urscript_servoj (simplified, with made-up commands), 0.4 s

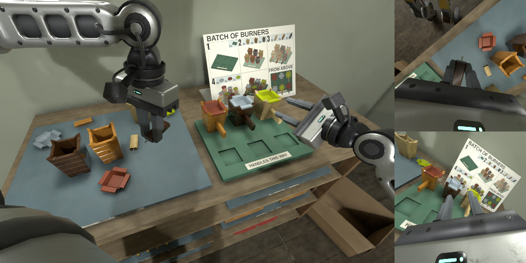R joints 40 27 -43 97 60 -34 -55, 568 -4 1037, 59 76 -26, 70 -32 64, 36. L joints 112 65 -106 125 -73 94 55, 318 251 1054, -15 1 -99, 7 100 0, 24. Torso joints 462. Base. Head 26 45. Camera 113 36 1338, 63 32 -71, 45 -90 0
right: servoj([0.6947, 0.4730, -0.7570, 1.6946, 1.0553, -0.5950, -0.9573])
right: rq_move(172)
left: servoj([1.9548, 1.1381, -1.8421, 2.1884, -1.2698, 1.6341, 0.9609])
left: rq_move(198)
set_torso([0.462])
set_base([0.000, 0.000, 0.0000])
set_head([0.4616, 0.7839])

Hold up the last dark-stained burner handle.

right: servoj([0.5036, 0.6917, -0.7955, 2.1233, 0.8213, -0.3501, -1.3357])
left: servoj([1.9894, 0.7807, -1.7114, 1.9153, -1.2102, 1.7642, 0.1840])
left: rq_move(255)
